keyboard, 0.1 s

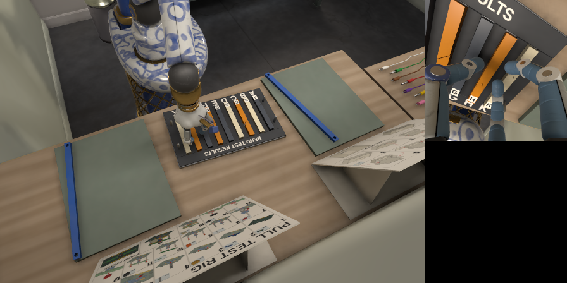R -41 703 435, 5 100 1, -95 5 -31, 30, tips 0 -27 146, 17 12 145, -17 13 144. Base. Camera 751, 2 87 50, 100 -3 0

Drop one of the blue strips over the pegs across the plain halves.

> r8 z6
